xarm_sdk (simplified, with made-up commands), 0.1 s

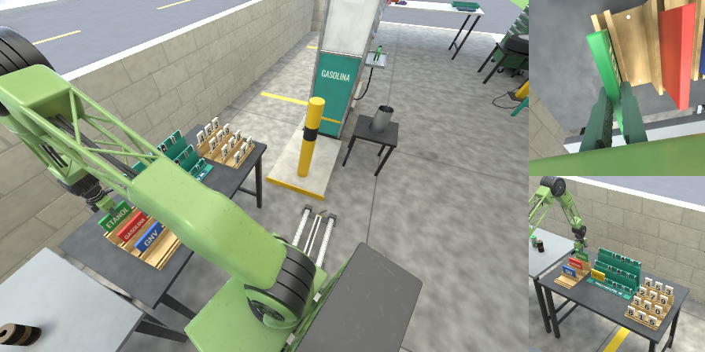R 820 209 141, 0 0 -100, -96 -27 0, 12. Base. Camera -7 136 966, 44 -50 -75, -75 -66 0
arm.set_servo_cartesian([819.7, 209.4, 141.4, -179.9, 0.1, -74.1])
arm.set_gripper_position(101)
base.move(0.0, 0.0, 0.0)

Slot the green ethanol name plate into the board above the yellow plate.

arm.set_servo_cartesian([822.2, 194.4, 180.4, -179.9, 0.1, -74.1])
arm.set_gripper_position(61)
base.move(0.0, 0.2, 0.0)
